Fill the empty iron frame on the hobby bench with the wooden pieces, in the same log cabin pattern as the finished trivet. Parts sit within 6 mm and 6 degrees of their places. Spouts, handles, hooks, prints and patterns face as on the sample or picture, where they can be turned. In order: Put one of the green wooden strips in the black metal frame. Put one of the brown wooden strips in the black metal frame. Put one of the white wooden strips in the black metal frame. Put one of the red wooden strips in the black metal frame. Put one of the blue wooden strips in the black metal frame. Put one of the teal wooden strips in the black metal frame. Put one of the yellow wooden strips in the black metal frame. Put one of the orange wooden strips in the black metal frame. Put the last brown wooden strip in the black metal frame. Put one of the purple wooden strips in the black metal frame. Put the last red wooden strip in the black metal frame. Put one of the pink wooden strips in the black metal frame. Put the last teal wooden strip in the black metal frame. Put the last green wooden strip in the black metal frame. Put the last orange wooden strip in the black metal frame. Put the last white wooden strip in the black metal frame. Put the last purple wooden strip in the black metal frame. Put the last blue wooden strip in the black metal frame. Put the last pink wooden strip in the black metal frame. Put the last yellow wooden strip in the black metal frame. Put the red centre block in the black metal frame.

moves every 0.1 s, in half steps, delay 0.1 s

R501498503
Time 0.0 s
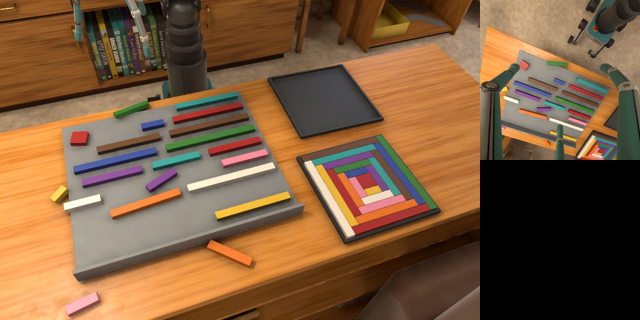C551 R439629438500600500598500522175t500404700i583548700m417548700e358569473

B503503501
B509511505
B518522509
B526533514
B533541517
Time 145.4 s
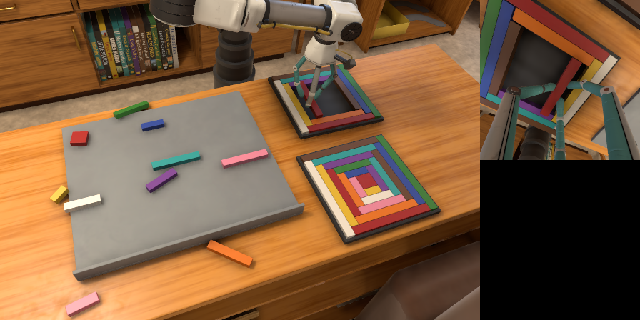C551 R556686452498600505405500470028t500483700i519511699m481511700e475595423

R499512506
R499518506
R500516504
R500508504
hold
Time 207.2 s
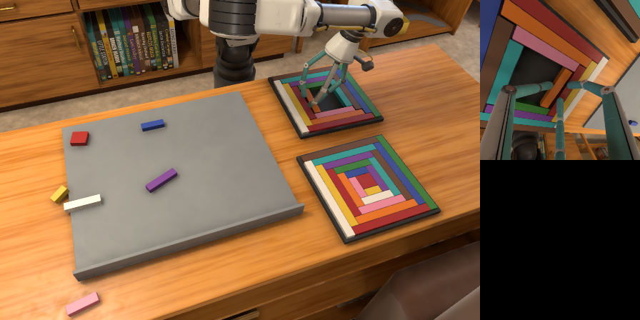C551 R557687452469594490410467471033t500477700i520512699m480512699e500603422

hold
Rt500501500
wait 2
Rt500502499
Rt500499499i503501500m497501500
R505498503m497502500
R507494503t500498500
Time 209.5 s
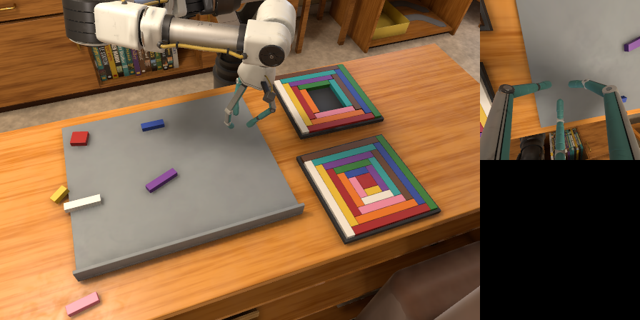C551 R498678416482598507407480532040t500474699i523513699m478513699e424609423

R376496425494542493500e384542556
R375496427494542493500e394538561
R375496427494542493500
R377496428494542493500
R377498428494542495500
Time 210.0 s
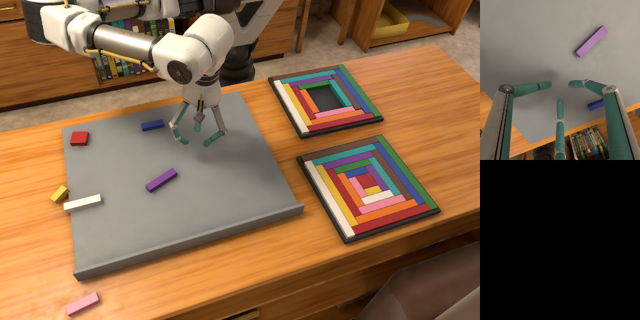C551 R475677402489599508419487557040t500474699i523513699m478513699e402617436

R377498428494542495500
R377498428493542497500
R377496428491540496500e455526541
R376496430491540496500e464522536
R376498430491538496500e471518530
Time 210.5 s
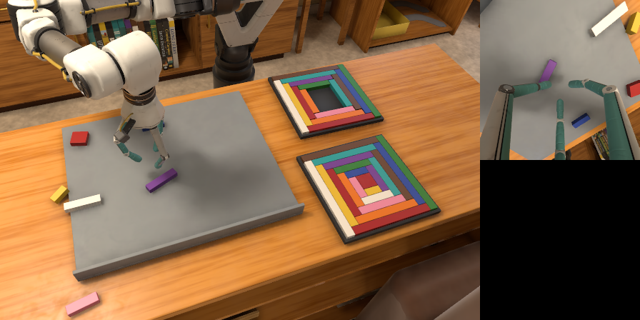C551 R449677386496600506439493579040t500474699i523513699m478513699e391624445

R376500430492536498500e479518521
R377506428492534498500e485514513
R382510430492532498500e492510507
R404524445494526499500
R434534463496518500500
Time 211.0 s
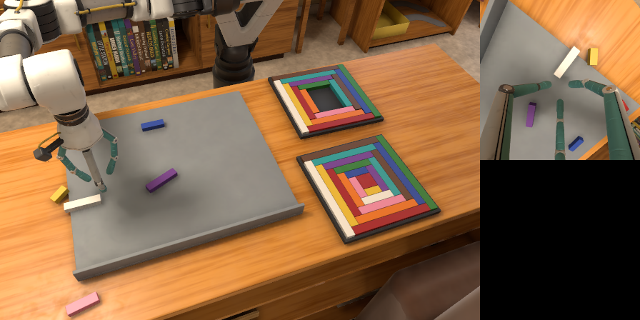C551 R424679370500600502461498592040t500474699i523513699m478513699e388626449

R465530481497510501500
hold
R497502501497502501500
hold
hold
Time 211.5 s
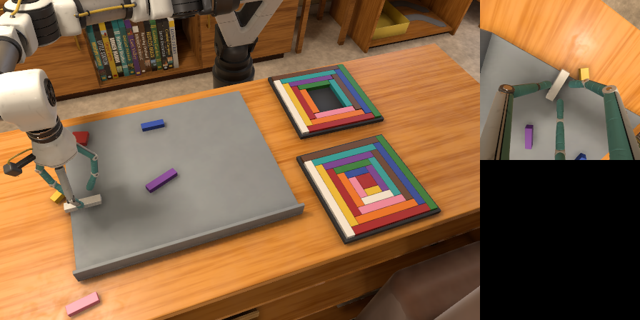C551 R417684366500600500467500594040t500474699i523513699m477513699e387628449

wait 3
R504496502
hold
hold
R503496503
hold
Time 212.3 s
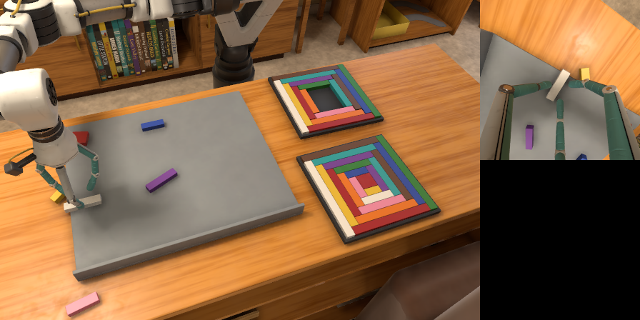C551 R418684366500600500467500594040t500474699i523513699m477513699e387628449

hold
R501512503
R501526503
R501530503
R501522503
R501510503
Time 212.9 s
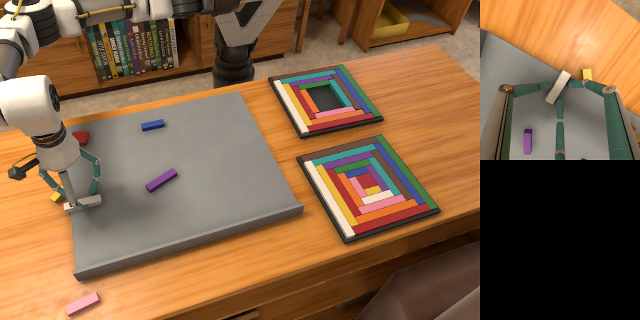C551 R418688366500600500467500594040t500474699i523513699m477513699e387629449

hold
hold
hold
Rt500503501i496498500m503498500
hold
Rt500503501
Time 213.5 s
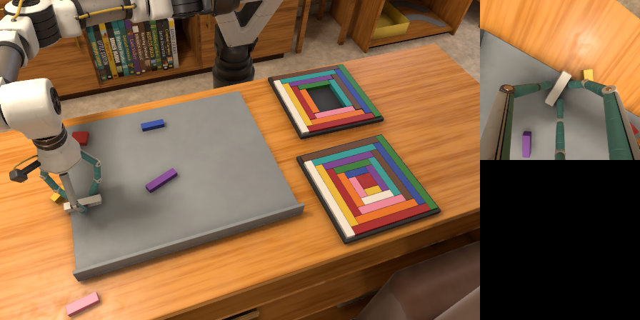C551 R418689366500600500467500594034t500476700i520512699m480512699e387629449

Rt500504500m501499500
Rt500505500
Rt500505500
Rt500505500
Rt500506499
Rt500507499i500498500
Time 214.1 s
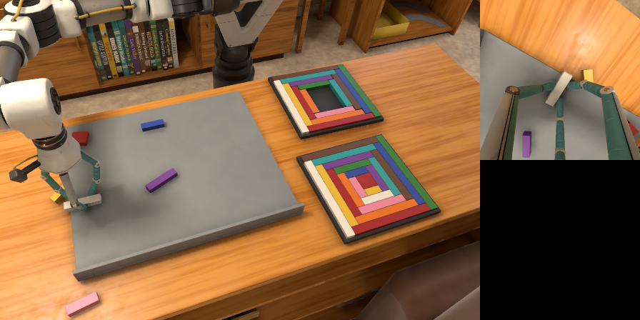C551 R418689366500600500467500594029t500482701i519512700m481512699e387629449

Rt500507498i500497500m501498500
Rt500508498i500496500m501496500
Rt500509497i500494499m501494500
Ri499493499m501492500
Ri498492498m501492499
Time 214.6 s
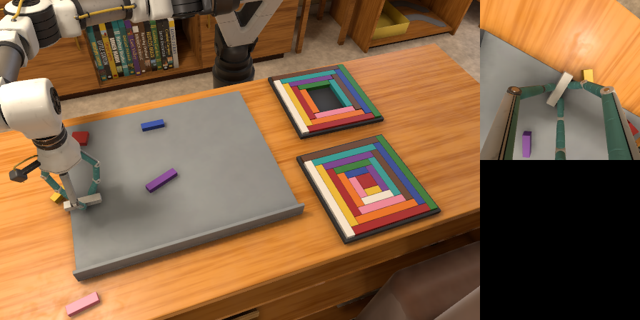C551 R418689366500600500467500594028t500484700i520512700m481512700e387629449

R505482504
R509458509
R533440520
R567438540
R599452557501502498500
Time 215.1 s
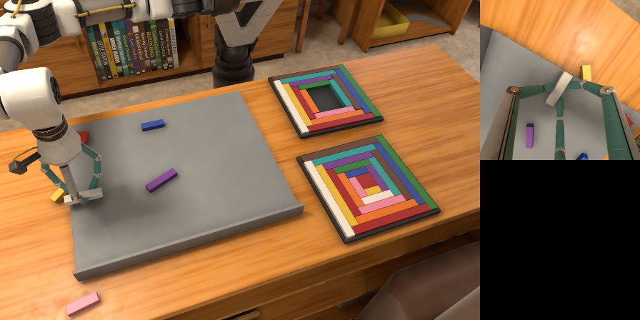C551 R422682368500600500467500594028t500483700i519511699m481511700e387628449

R618468570e504488495
R624480575e506488492
R626488576e508488488
R626494576502500496500e513490482
R627498574e517488477
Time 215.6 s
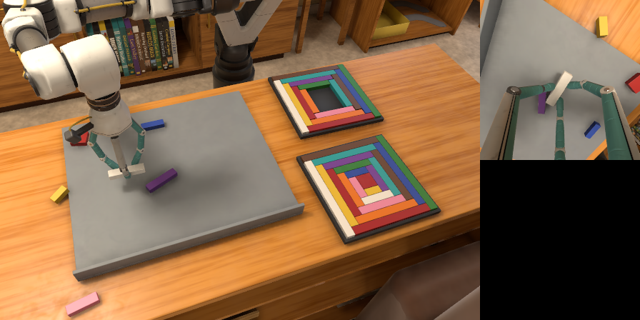C551 R450678384501600500468500595028t500483700i519511699m481511700e389625448

R627496574e527484475
R626496576502500496500e532478469
R627498574e538472465
R626498576502502496500
R626498576502502496500
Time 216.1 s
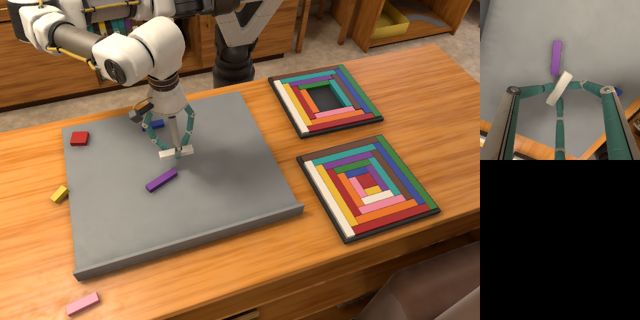C551 R474677398502600500468500595028t500483700i519511699m481511700e396619441

R626498576503502495500
R627498574e564468452
R627498574e574464450
R628498577502500496500e583464450
R626500576502500496500e588464453
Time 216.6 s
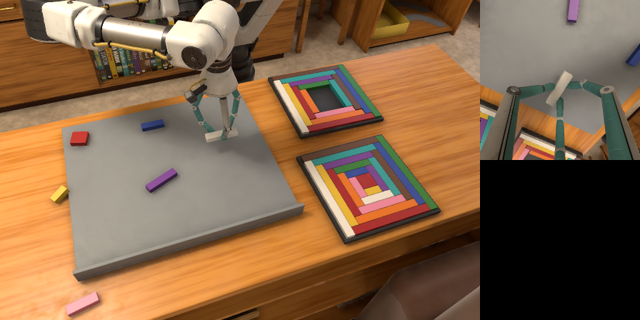C551 R503678415504600501469500595028t500483700i519511699m481511700e411611430

R627498574e597466452
R625496573502500496500e605464458
R626496576e606464461
R626498576502502496500
R626500576502502496500
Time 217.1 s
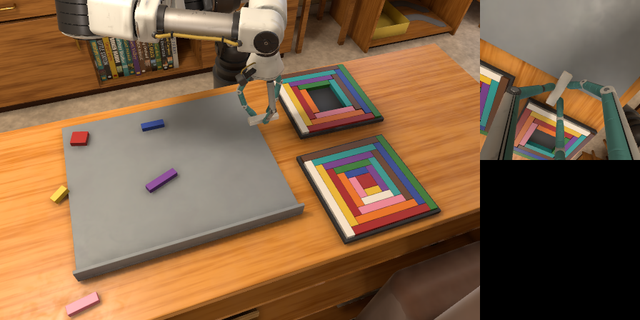C551 R527678428505600502469500595028t500483700i519511699m481511700e434602421

R627498574
R626498576500500496500
R627498574e627476493
R626502576502500496500e630480500
R627504574e632486506
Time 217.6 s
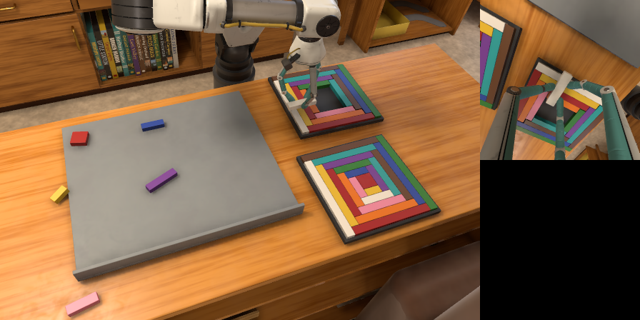C551 R553678443507600502469500595028t500483700i519511699m481511700e463596418

R612514567502502496500e618496511
R586526553
R555526534
R527518519499500497500
hold
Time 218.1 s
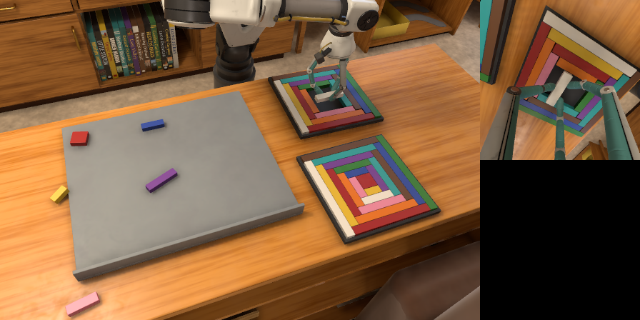C551 R570682453508600503470500595028t500483700i519511699m481511700e482596420

hold
hold
hold
hold
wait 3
R499508502501500498500
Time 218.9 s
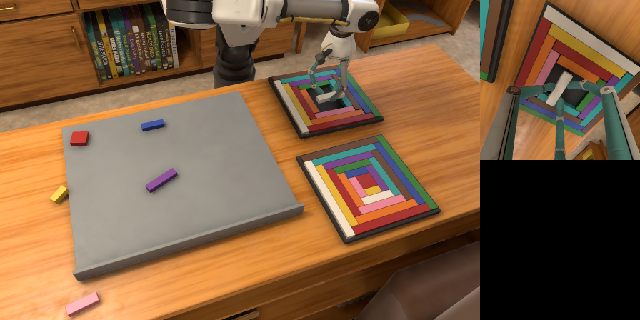C551 R570682453509600503470500595028t500483700i519511699m481511700e482596420

R498516504
R498520504
R498516504501500498500
R497510503
R495506502500500500500
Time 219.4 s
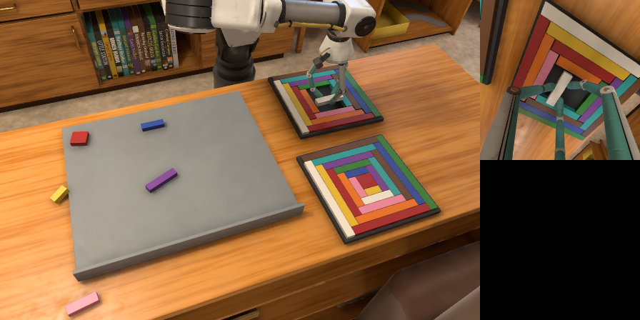C551 R570686454510599503470500595028t500483700i519511699m481511700e481598419

R499504502496500509500
R506506505493500519500
R509514504493500519500
R506518505
R503514503
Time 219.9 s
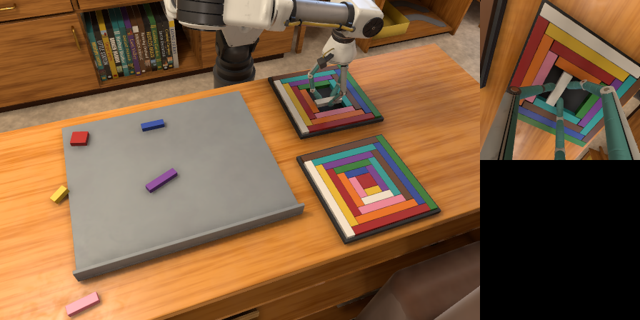C551 R570689454501600501470500595028t500483700i519511699m481511700e488597421

hold
R501502503
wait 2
Rt500503500i500500501m500500499
Rt500499500i500500501m500500501
Ri501500500m499500500
Rt500499499i502500499m498500500
Rt500498499
Rt500497500i503501500m497501500
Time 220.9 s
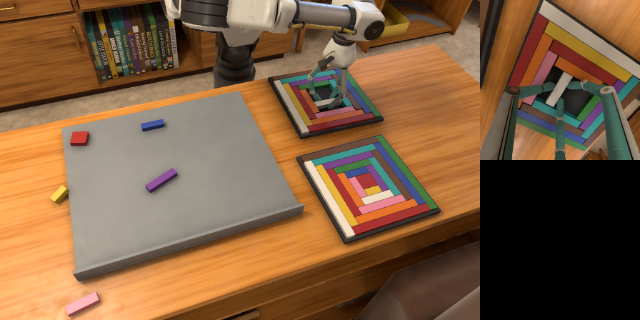C551 R570689454501600500470500595033t500480700i521512699m479512700e489598421

hold
Rt500496500m499500500
R501496503495500497500t500498499i499499500m502499499
R502496505486500496500i498499500
R500494509477498494500i497499500m502499500
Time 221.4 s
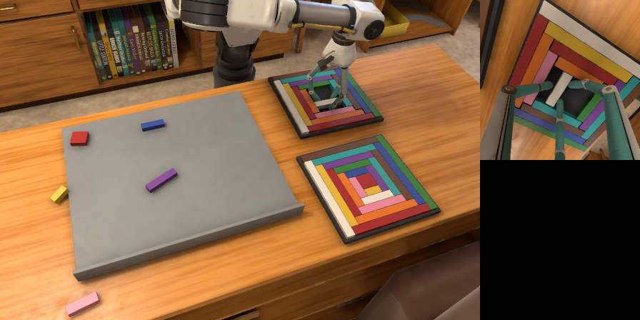C551 R570689454502600498470503595036t500476699i521512699m479512699e489596421

R499494513467498491500
R498494514460500490500t500501500i499499500
R499494513457500489500
R503496503465500490500
R504498491478500494500
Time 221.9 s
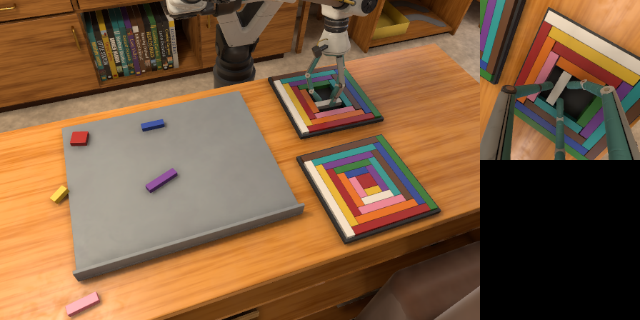C551 R570688454510595470471531590033t500477699i520511699m480512700e494584431

R507500479
R507500475
R508498477
R508496484e492502494
R505496489
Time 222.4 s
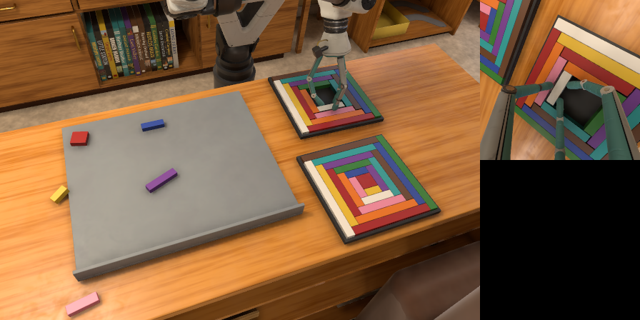C551 R572688449510594468471533590033t500477699i520511699m480512700e494584431

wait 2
R502500501
Rm501498499
Ri501498500
Rt500497500i503499500m498499499
R499498506t500496500i504500500m497500500
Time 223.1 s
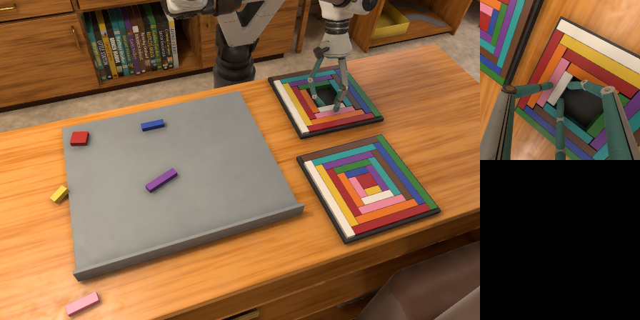C551 R572688448510594468471533590035t500477699i520513699m480513699e494584431

R498494510i505500500
R494472508m498500500
R485452500500498500500i500501500
R455444477504496502500
R423452456505492503500i498500500
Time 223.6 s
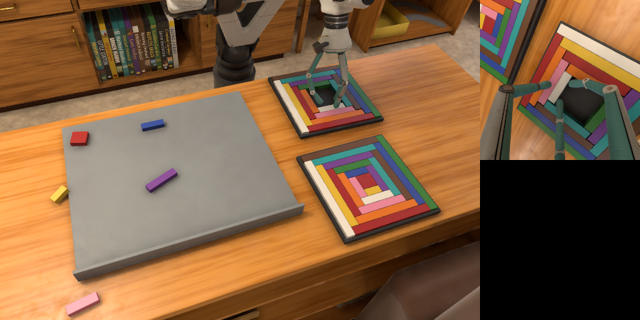C551 R567681447510595469470532590041t500473699i524514699m477513699e488582431

R399466438507490503500
R386478432507488503500m501500500e343528463
R382488430509488504500e340538470
R384494431509488504500e342544480
R384496431511488505500e345554488
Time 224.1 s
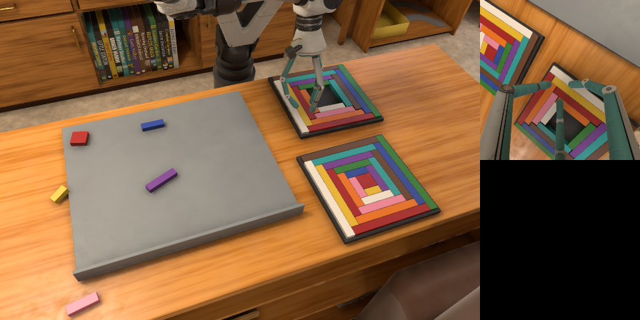C551 R544678433511597476462526589040t500473699i523513699m477513699e456587424

R384498431508486506500e353558498
R384498431508486506500e357560509
R384498431508486506500
R384496431510486507500
R384498431510486507500
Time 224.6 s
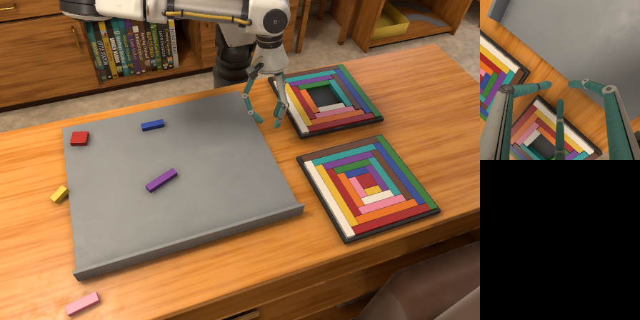C551 R519678418510598484452518586040t500473699i523513699m477513699e426599426

R384498431509486509500e394558535
R384498431507486508500e405556538
R385496429507486508500e416552538
R384498431507486508500e425550538
R384498431507486508500e439540538
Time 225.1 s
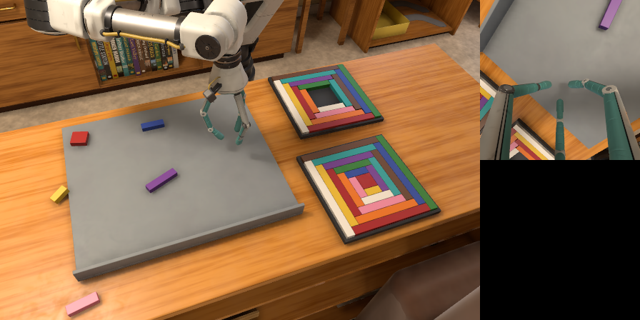C551 R494678403506599492443510581040t500473699i523513699m477513699e406611434

R384498431507486508500
R386498432507488508500
R386502432507488508500
R386508432506488507500
R392514434506490507500
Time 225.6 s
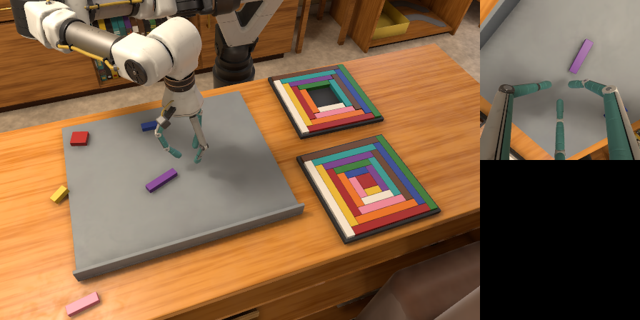C551 R472678390503600498436504576040t500473699i523513699m477513699e396618441

R412526448504492506500e482520516
R439534465502494505500
R468526483501496503500
hold
hold
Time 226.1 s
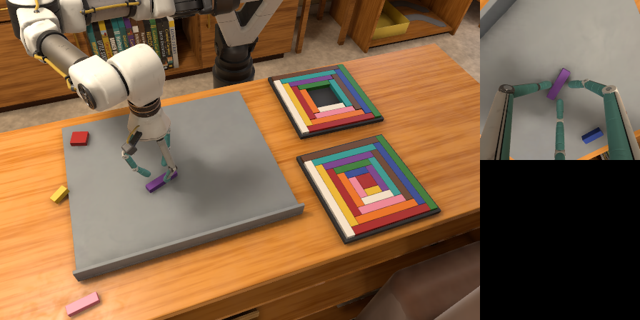C551 R459684383500600500432500574040t500473699i523513699m477513699e393621443

hold
R503498503
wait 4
R503496503
hold
hold
R502510501
R502522501
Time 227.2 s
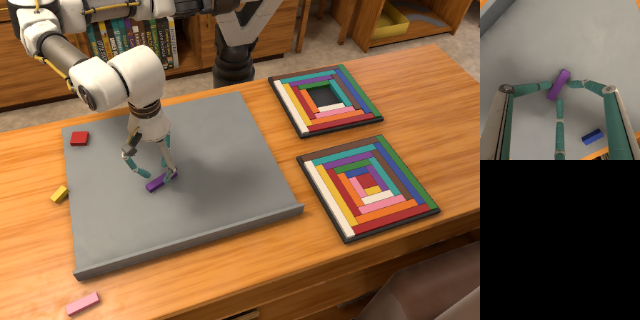C551 R459685383500600500432500574040t500473699i523513699m477513699e393621443

R501528503
R501522503
hold
R501504503
R501500503
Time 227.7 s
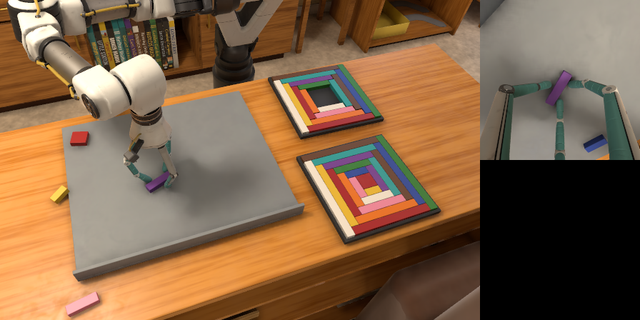C551 R460689383500600500432500574040t500473699i523513699m477513699e393623443

hold
hold
Rt500503501i497498500m503498500
hold
Rt500503501
Rt500505500
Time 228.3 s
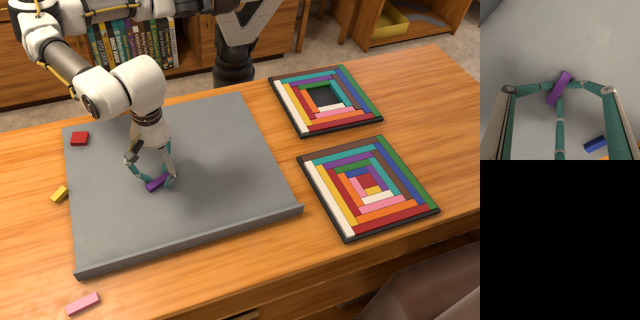C551 R459689383500600500432500574033t500477700i520511699m480511699e393623443

Rt500505500
Rt500506500
Rt500506499
Rt500506499i499499500m501500501
Rt500507498m501499501
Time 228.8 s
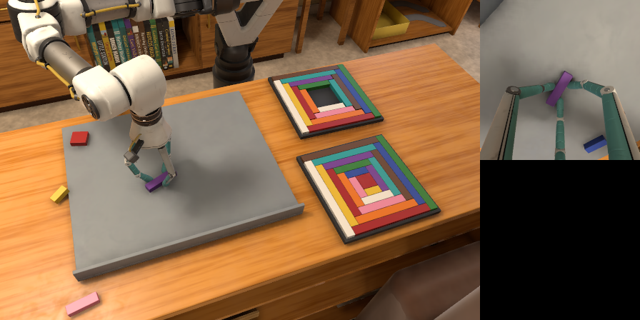C551 R459689383500600500432500574030t500483701i520512700m480512699e393623443

Rt500508498i498497500m502497501
Rt500508498i498495500m502495500
Ri498493499m502494499
Rt500508498i498492498m500493498
hold
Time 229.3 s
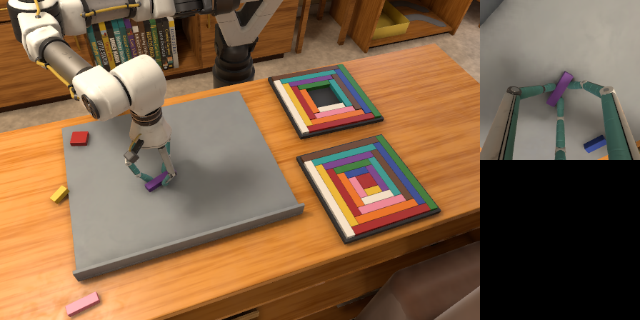C551 R459689383500600500432500574028t500483701i519511700m481512700e393623443

R503484503
R507458508500498500500
R528440522500492500500
R561438544500484500500
R590452563500476500500e530470479
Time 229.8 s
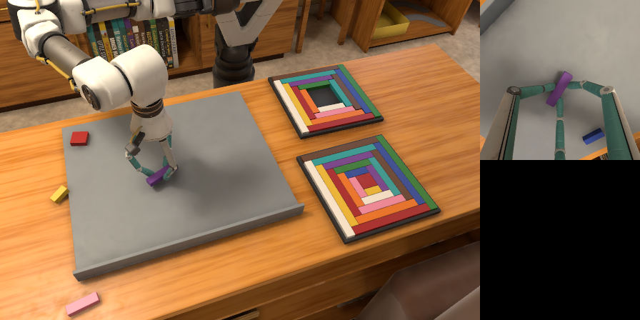C551 R465681387500600500428500570028t500483701i519511700m480511700e395620442

R608466576503470499500e534466474
R614480582503468499500
R616488582503468497500
R616494582503466497500
R615498584503466497500e562470461
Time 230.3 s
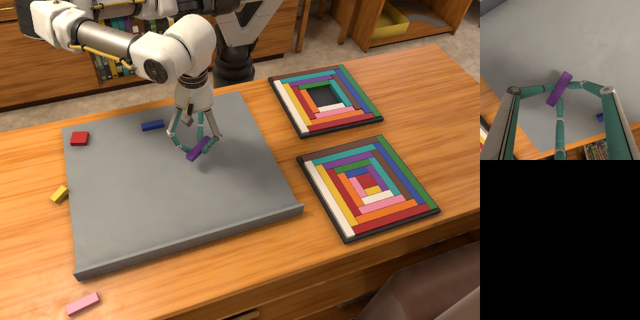C551 R486678401501600501416500554028t500483701i519511699m480511700e404613435

R615498584503464497500
R615498584503464499500
R616498582503462497500
R616498582505462498500e593476455
R616498582505462498500e603474459
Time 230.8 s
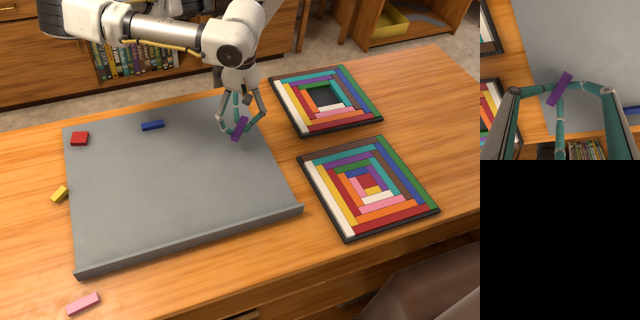C551 R511678418501600504404500529028t500483701i519511699m480511700e422606425

R616498582505464498500e609472464
R616498582503464499500
R616498582503464497500
R615498584503464499500
R615498584503464497500
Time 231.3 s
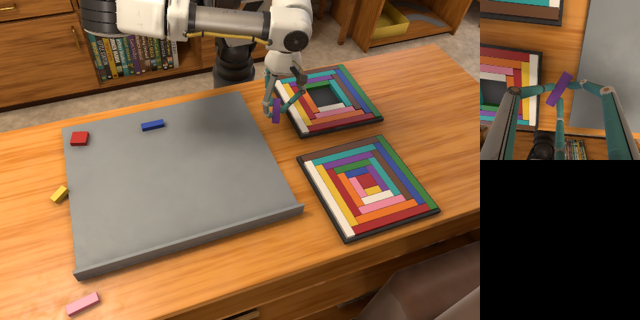C551 R535678435500600506400499503028t500483701i519511699m480511700e447600418

R617500585503466499500e632488491
R616502582503466499500e635490499
R616502582503468499500
R616504582503470499500
R602514574503474499500
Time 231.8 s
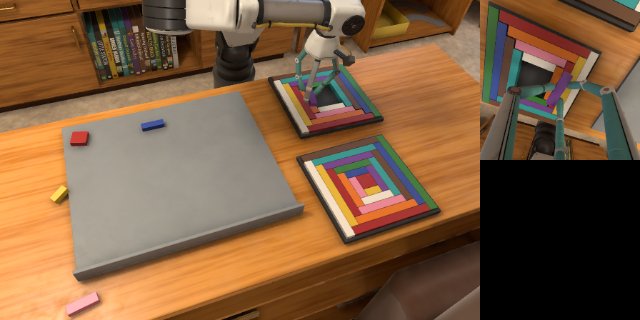C551 R559678452498600508402499479028t500483701i519511699m480511700e477598418

R580526557503480499500
R549528536
R524518520
R509508509501498498500
hold
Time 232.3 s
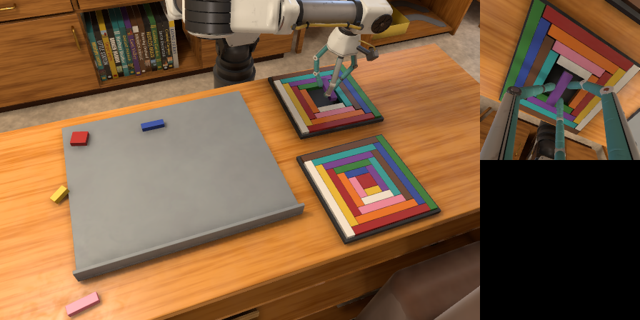C551 R570683460497600509405500470028t500483701i519511699m480511700e490601420

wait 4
R499498502
hold
hold
hold
R499508502498500499500
